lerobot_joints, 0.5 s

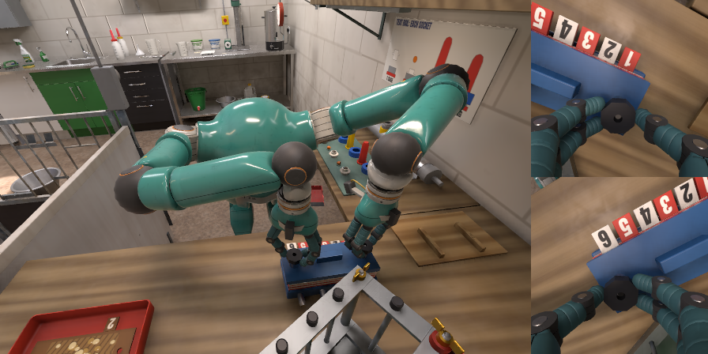R joints 128 36 -66 86 -79 101 -164, 486 35 104, 0 2 -100, 42 91 2, 27, tips 0 -22 146, 12 21 147, -12 23 148. L joints 154 74 -113 106 -60 81 164, 488 198 103, -1 -1 -100, -35 94 0, 28, tips 0 23 146, 12 -23 148, -12 -23 148. Torso joints 354. Base. Camera 797 -46 552, -80 8 -60, 13 99 -5
{"right_j1.pos": 127.5, "right_j2.pos": 36.2, "right_j3.pos": -66.0, "right_j4.pos": 86.4, "right_j5.pos": -78.9, "right_j6.pos": 101.3, "right_j7.pos": -164.4, "right_grip.pos": 22, "right_thumb_x.pos": 0.0, "right_thumb_y.pos": -22.5, "right_thumb_z.pos": 146.5, "right_index_x.pos": 11.5, "right_index_y.pos": 20.9, "right_index_z.pos": 147.1, "right_middle_x.pos": -11.5, "right_middle_y.pos": 22.9, "right_middle_z.pos": 147.8, "left_j1.pos": 154.1, "left_j2.pos": 73.8, "left_j3.pos": -112.5, "left_j4.pos": 105.8, "left_j5.pos": -59.8, "left_j6.pos": 80.7, "left_j7.pos": 163.9, "left_grip.pos": 22, "left_thumb_x.pos": 0.0, "left_thumb_y.pos": 22.7, "left_thumb_z.pos": 146.2, "left_index_x.pos": 11.5, "left_index_y.pos": -22.6, "left_index_z.pos": 147.6, "left_middle_x.pos": -11.5, "left_middle_y.pos": -22.8, "left_middle_z.pos": 147.6, "t1.pos": 354.0, "forward.pos": 0.0, "left.pos": 0.0, "turn_left.pos": 0.0}

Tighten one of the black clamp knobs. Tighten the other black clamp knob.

{"right_j1.pos": 127.9, "right_j2.pos": 36.2, "right_j3.pos": -66.6, "right_j4.pos": 86.6, "right_j5.pos": -78.6, "right_j6.pos": 101.0, "right_j7.pos": -153.8, "right_grip.pos": 10, "right_thumb_x.pos": 0.0, "right_thumb_y.pos": -12.0, "right_thumb_z.pos": 142.0, "right_index_x.pos": 11.5, "right_index_y.pos": 14.4, "right_index_z.pos": 144.9, "right_middle_x.pos": -11.5, "right_middle_y.pos": 13.0, "right_middle_z.pos": 144.5, "left_j1.pos": 152.7, "left_j2.pos": 74.1, "left_j3.pos": -110.6, "left_j4.pos": 105.8, "left_j5.pos": -60.4, "left_j6.pos": 81.6, "left_j7.pos": 153.7, "left_grip.pos": 10, "left_thumb_x.pos": 0.0, "left_thumb_y.pos": 12.9, "left_thumb_z.pos": 141.6, "left_index_x.pos": 11.5, "left_index_y.pos": -14.3, "left_index_z.pos": 144.1, "left_middle_x.pos": -11.5, "left_middle_y.pos": -14.5, "left_middle_z.pos": 144.1, "t1.pos": 354.0, "forward.pos": 0.0, "left.pos": 0.0, "turn_left.pos": 0.0}
